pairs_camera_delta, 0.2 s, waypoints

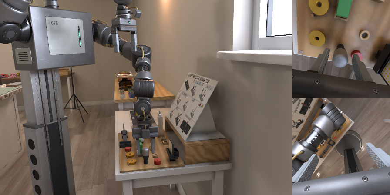R -86 -203 1028, 4 98 20, -54 19 -82, 110. L -2 241 1094, 5 98 20, 99 -7 11, 52. Base. Camera 512, -4 -98 -20

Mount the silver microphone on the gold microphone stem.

R: position x=+0 y=+0 z=+0 | L: position x=+0 y=+0 z=+0 rotation rx=-0.4 ry=-0.1 rz=+0.3 grip=-40 | base forward=+0 left=+0 turn_left=+0.0
